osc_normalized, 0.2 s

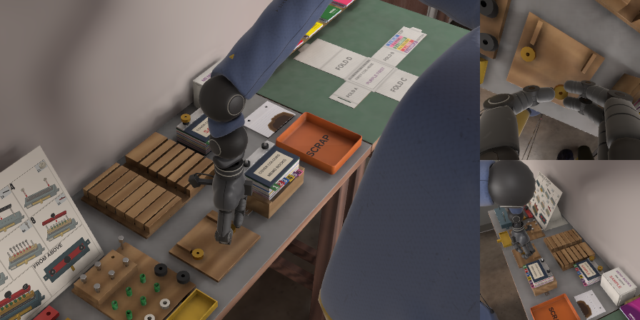R 577 40 844, -1 0 -100, 67 -74 -1, 13, tips 0 -20 158, 15 16 160, -15 17 160. Base. Camera -295 657 2028, 59 -44 -67, -59 -81 0

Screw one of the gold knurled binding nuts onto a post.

[0.002, -0.005, 0.233, 0.000, 0.000, 0.000, 1.00, 0.000, 0.000, 0.000, 0.000, -0.006, -0.004, 0.000, 0.000, 0.000, 0.000, 0.000, 0.000]
